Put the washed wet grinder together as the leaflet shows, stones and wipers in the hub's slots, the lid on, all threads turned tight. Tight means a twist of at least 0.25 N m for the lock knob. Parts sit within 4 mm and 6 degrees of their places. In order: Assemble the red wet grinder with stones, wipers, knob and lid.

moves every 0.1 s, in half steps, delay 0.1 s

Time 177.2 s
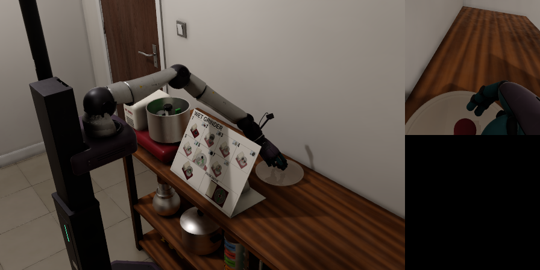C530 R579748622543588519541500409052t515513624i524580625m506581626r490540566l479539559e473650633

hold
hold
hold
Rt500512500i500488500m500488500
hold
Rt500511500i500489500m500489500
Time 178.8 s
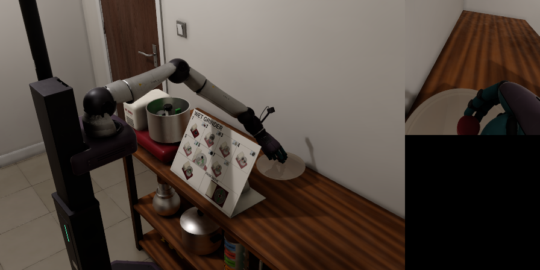C530 R579737622543588519542500409025t515527624i524567625m506567625r490540559l479540554e472640634

R498454500t501517495i499491498m500492497l500501498
R498478498t501514496i499493498m500493498
Rt501513497r499501499l500501499
Rt501511497m500494498
Ri499494498r500501499l500501499
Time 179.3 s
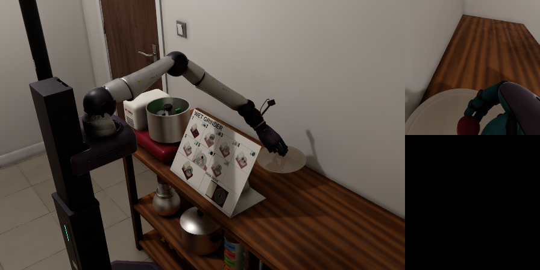C530 R579731622543588519542500409026t515526624i524567625m506567625r490541557l478541551e471635633

R494492500t501513497r500502499
R470464512500494500500t501515496i499493498m500493497
R442432526500490500500t501517495i499491498m500492497
R420406538500486500500t501518495
R410396540500484500500t502520495i499490498m500491497
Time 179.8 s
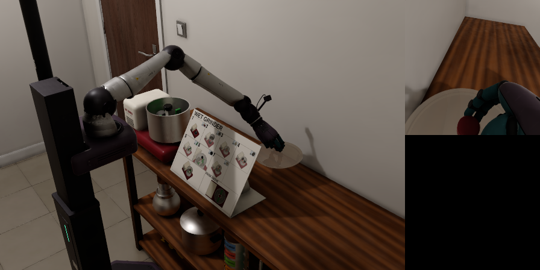C530 R572722626542588521546500411026t515526624i524567625m506567625r490543556l478542551e464625637

R408394540498484502500
R410394540498484502500t502518495
R410394542500484502500t501516495i498491497
R410396542500484500500t501514497i498492498m500492498e410398486
R408400542500484500500t501513497i499493498m500493498e408404480
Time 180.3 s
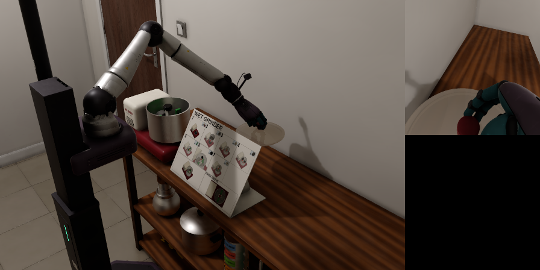C530 R553700635539589526556500417026t515526624i524566625m506567625r490543556l478542551e445603639

R404406542500482500500m500494498
R400414544498482502500t502513497i499494498
R398424546498482502500t502512497m500495498
R394434548500480502500i499495499
R390444550500480500500t501512497
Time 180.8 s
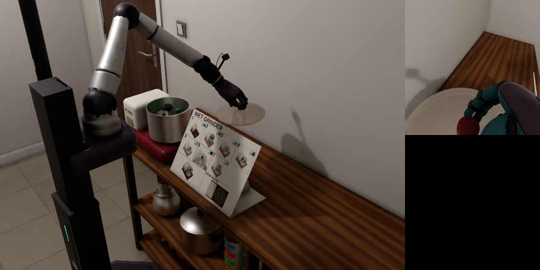C530 R532683645535589530566499425026t515525624i524567625m506567625r490543556l478542551e424586634

R386454552500480500500t501513497i499494498m500494498
R382462554500480500500
R380474554500478502500e416466460
R376482556498476502500t501514497i499493499e420470458
R374492556498476502500t501515496i499492498m500493497e424478462
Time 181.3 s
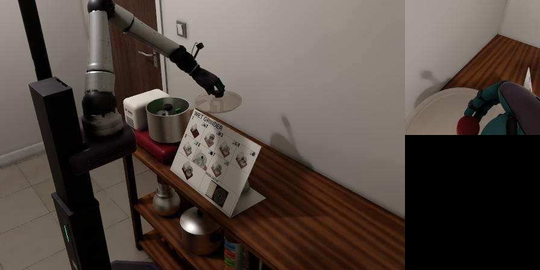C530 R507676657529589535577499436026t515526624i524567625m506567625r490543556l478542551e404578626

R374498558498476500500m500493498e426484466
R374506558500476500500
R374512556500478500500
R378516554500478502500t501514497i499493499
R380520554500478502500
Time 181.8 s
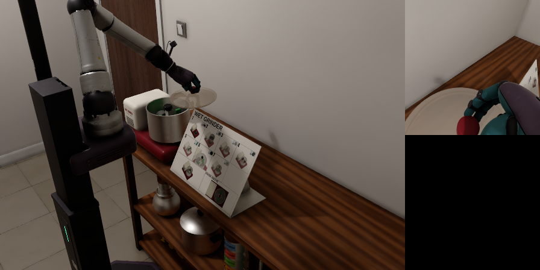C530 R480677670523589538587499450026t515526624i524567625m506567625r490543556l478542551e389576621

R384526552500478500500t501513497m500494498
R386532552500478500500t501511497i499494498m500495498
R402542544500482500500t501509498i499495499m500496499
R422548534500486502500t501508498i499496499
R454538518
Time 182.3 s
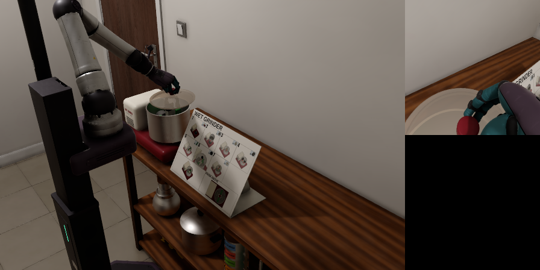C530 R458685681518590541593499463027t515525624i524567626m507568625r490543556l478542551e377580621

R478520508
R494506500500498500500
hold
hold
hold
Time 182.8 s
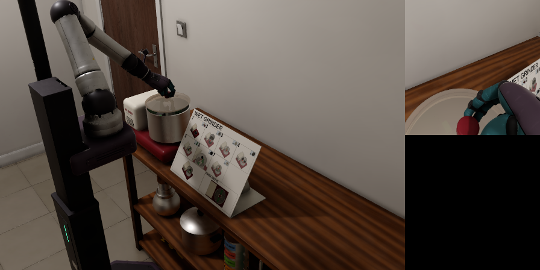C530 R455687682517590541593499464027t515525624i524567626m507568626r490543556l478542551e375582622

R500504500492500504500
R500512500486500506500
R502516502486500506500
R504518502
R502514502498500502500
R502512502502500500500
